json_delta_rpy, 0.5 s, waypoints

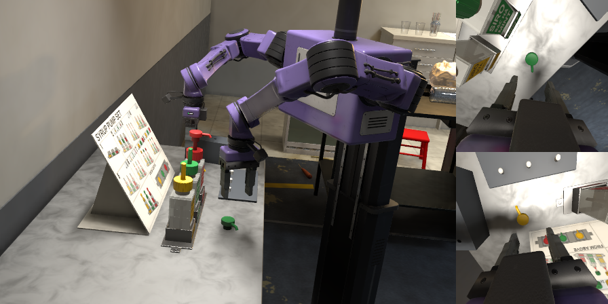R 330 -340 129, 0 1 -100, 53 85 1, 58. L 366 33 123, -1 1 -100, -100 10 1, 58. Base. Camera 1027 1123 705, -47 -81 -35, -88 47 8

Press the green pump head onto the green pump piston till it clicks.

{"right": {"position": {"x": -16.8, "y": -20.8, "z": -48.8}, "rotation": {"roll": -0.3, "pitch": -0.2, "yaw": 0.1}}, "left": {"position": {"x": 3.5, "y": -27.6, "z": -43.1}, "rotation": {"roll": -1.0, "pitch": -0.5, "yaw": 13.5}}}
